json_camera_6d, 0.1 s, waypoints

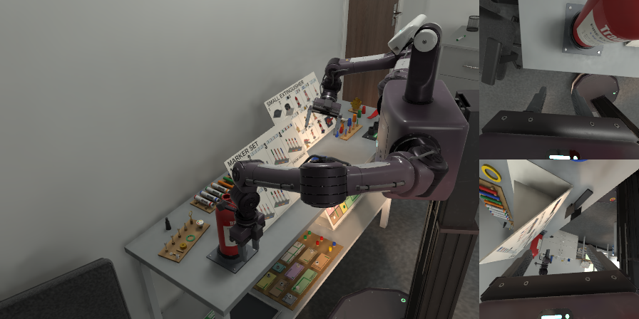R 331 -127 1745, -29 90 -32, 96 27 -8, 108. L 30 277 1291, 7 84 54, 63 -46 63, 50. Base. Camera 1084, -7 -84 -54
{"right": {"position": [0.331, -0.127, 1.745], "rotation": [-0.013, 0.332, 0.943, 0.958, 0.275, -0.084], "gripper": 0.108}, "left": {"position": [0.030, 0.277, 1.291], "rotation": [-0.775, -0.294, 0.560, 0.628, -0.460, 0.627], "gripper": 0.050}, "base": [0.000, 0.000, 0.000]}

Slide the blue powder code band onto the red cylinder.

{"right": {"position": [0.353, -0.125, 1.793], "rotation": [0.644, 0.429, 0.634, 0.708, -0.019, -0.706], "gripper": 0.108}, "left": {"position": [0.030, 0.277, 1.290], "rotation": [-0.775, -0.294, 0.559, 0.627, -0.461, 0.628], "gripper": 0.050}, "base": [0.000, 0.000, -0.001]}
